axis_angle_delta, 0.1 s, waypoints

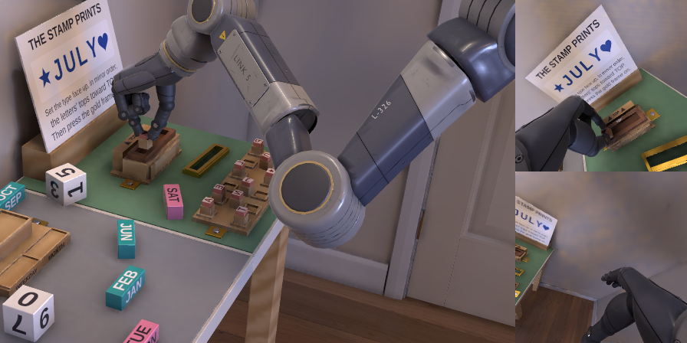R 442 -100 1151, 0 0 -100, 100 0 0, 96, tips 15 -12 123, 21 106 124, 4 106 125, -13 107 122, -28 104 102. L 552 298 878, 1 0 -100, -96 -27 0, 2, tips 15 -34 124, 16 -56 125, 6 -45 63, -10 -42 56, -22 -42 51. Camera -199 1134 1451, 48 -73 -49, -81 -59 9

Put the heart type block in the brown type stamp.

right position: 0.0 0.0 0.0; rotation: -0.38 0.92 0.02 0.2
left position: 0.4 0.5 -0.5; rotation: -0.15 0.78 0.61 7.2; gripper: 0.0; thumb: 0.1 -1.2 -0.4; index: 0.1 1.0 -0.4; middle: 0.0 0.1 0.0; ring: 0.0 0.0 0.0; little: 0.0 0.0 0.0
